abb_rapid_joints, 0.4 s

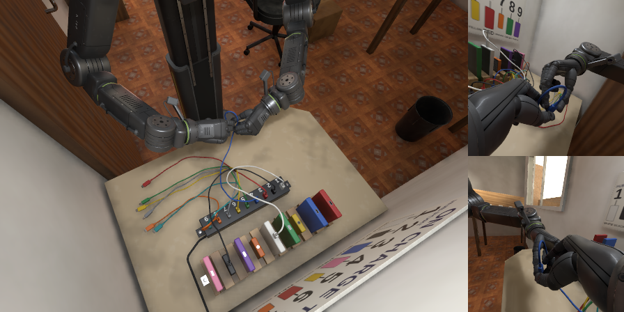R joints -13 33 -6 112 92 -64 -33, 340 -133 149, -26 61 -75, 69 65 30, 10, tips 13 24 104, 13 56 106, 5 36 58, -8 34 51, -18 33 46. L joints 14 15 -47 92 82 -48 -2, 342 -123 135, -56 -67 -49, -73 67 -8, 0, tips 13 -33 105, 13 -48 106, 6 -37 55, -8 -35 49, -18 -34 44. Torso joints 935. Base. Camera 671 -340 759, -35 25 -90, 57 82 1
T_ROB_R: MoveAbsJ [-13.1,33.5,-5.6,111.8,92.0,-64.3,-33.4], vmax, fine, tool0;
T_ROB_R: g_MoveTo 9.8;
T_ROB_R: Set_thumb [12.6,23.9,104.2];
T_ROB_R: Set_index [12.8,56.1,105.6];
T_ROB_R: Set_middle [5.4,36.4,57.5];
T_ROB_R: Set_ring [-8.2,33.9,51.2];
T_ROB_R: Set_little [-17.9,33.4,46.2];
T_ROB_L: MoveAbsJ [13.9,14.6,-47.2,92.0,81.8,-48.2,-2.4], vmax, fine, tool0;
T_ROB_L: g_MoveTo 0.0;
T_ROB_L: Set_thumb [12.6,-33.3,104.9];
T_ROB_L: Set_index [13.2,-48.4,105.8];
T_ROB_L: Set_middle [5.7,-36.9,54.8];
T_ROB_L: Set_ring [-8.2,-35.2,48.5];
T_ROB_L: Set_little [-17.9,-34.1,44.0];
Set_torso [935.0];
Set_base [0.0,0.0,0.0];

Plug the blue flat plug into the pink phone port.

T_ROB_R: MoveAbsJ [-15.7,35.2,-6.5,119.8,79.9,-59.4,-29.3], vmax, fine, tool0;
T_ROB_R: g_MoveTo 9.6;
T_ROB_R: Set_thumb [12.7,23.1,104.2];
T_ROB_R: Set_index [12.8,55.4,105.5];
T_ROB_R: Set_middle [5.4,37.0,60.9];
T_ROB_R: Set_ring [-8.2,34.1,53.9];
T_ROB_R: Set_little [-17.8,33.2,47.2];
T_ROB_L: Set_thumb [13.7,-42.4,102.1];
T_ROB_L: Set_index [14.5,-39.9,103.1];
T_ROB_L: Set_middle [5.6,-36.9,54.6];
T_ROB_L: Set_ring [-8.4,-34.4,49.2];
T_ROB_L: Set_little [-17.3,-34.0,44.5];
Set_base [0.1,-0.1,0.0];
